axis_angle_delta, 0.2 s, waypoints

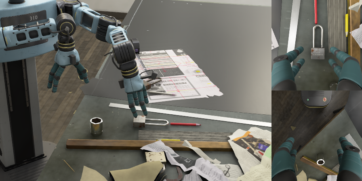R 475 4 140, 0 0 -100, 0 100 0, 112, tips 19 -66 131, 19 66 131, -19 66 131, -19 -66 131. L 669 192 72, 18 22 -96, 77 -63 0, 67, tips 19 42 131, 19 -42 131, -19 -42 131, -19 42 131. Camera 1807 -663 889, -71 52 -47, 58 81 2

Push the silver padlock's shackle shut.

right position: 0.0 0.0 -0.1; rotation: 0.44 -0.88 -0.16 0.1
left position: 0.0 -0.7 -3.8; rotation: 0.86 -0.50 -0.02 0.6; gripper: 6.7; thumb: 0.0 0.0 0.0; index: 0.0 -0.1 0.0; middle: 0.0 -0.1 0.0; ring: 0.0 0.1 0.0
